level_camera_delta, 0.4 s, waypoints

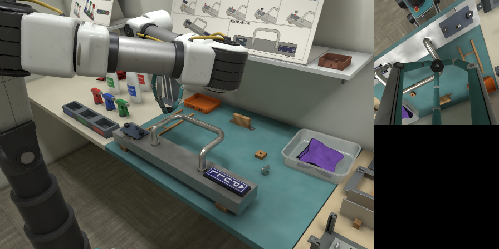R -108 492 922, 0 100 0, 23 0 97, 31, tips 0 -21 198, 20 11 199, -19 11 199. Base. Camera 672, -4 52 85, 100 8 0

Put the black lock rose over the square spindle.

R401511551500500500485t500511497i482491494m515493495 B499500500
